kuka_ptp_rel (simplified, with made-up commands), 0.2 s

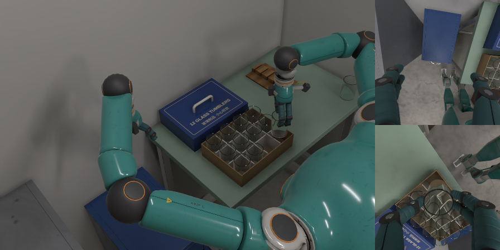R joints 89 80 -45 131 104 -100 -66, 375 -221 961, -1 0 -100, -77 64 1, 48, tips 0 -33 145, 12 33 146, -12 33 146. L joints 132 72 -89 84 -67 98 -49, 540 254 1075, 0 0 -100, 0 -100 0, 126, tips 0 75 145, 12 -74 147, -12 -74 147. Torso joints 411. Base. Camera -168 645 1968, 53 -45 -72, -70 -70 -8

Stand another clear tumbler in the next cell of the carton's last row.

R: PTP_REL {A1 3.02, A2 -7.37, A3 -2.28, A4 -1.37, A5 -1.79, A6 -1.49, A7 5.65}
R: GRIP(33.6)
L: PTP_REL {A1 0.04, A2 0.01, A3 0.01, A4 0.08, A5 0.01, A6 0.01, A7 0.08}
